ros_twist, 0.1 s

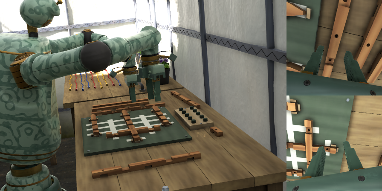R 521 -240 155, 1 0 -100, 33 -94 1, 37. L 496 233 47, 1 1 -100, -1 100 1, 42. Base. Camera 277 -1741 515, 13 97 -23, 98 -16 -10

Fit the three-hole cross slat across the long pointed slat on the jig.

right_twist: {linear: {x: 0.000, y: 0.000, z: 0.000}, angular: {x: 0.00, y: 0.00, z: 0.00}}
right_gripper: {position: 0.037}
left_twist: {linear: {x: 0.000, y: 0.000, z: 0.000}, angular: {x: 0.00, y: 0.00, z: 0.00}}
left_gripper: {position: 0.042}
cmd_vel: {linear: {x: 0.000, y: 0.000}, angular: {z: 0.00}}
